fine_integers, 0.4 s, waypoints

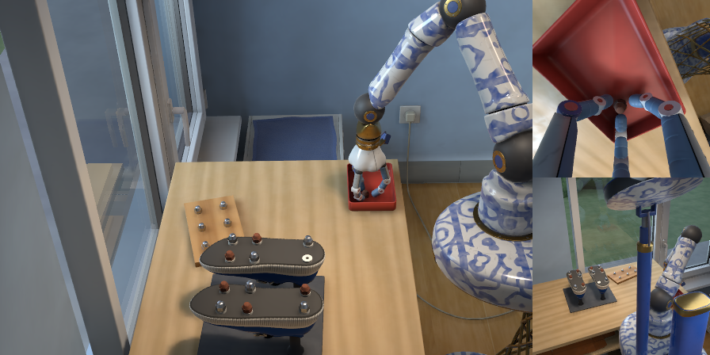R 363 -235 24, 1 0 -100, -44 90 0, 28, tips 0 -22 146, 19 11 146, -19 11 146. Base. Camera 473 1354 1278, 7 -80 -60, -100 -5 -6
36308,-23466,2372,-7031,30525,-35,2777,0,-2215,14610,1881,1069,14610,-1904,1077,14615,0,0,0

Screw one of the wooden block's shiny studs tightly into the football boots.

36443,-23418,4556,-7164,30494,-34,2914,0,-2243,14609,1900,1050,14612,-1908,1052,14616,5,-7,-2
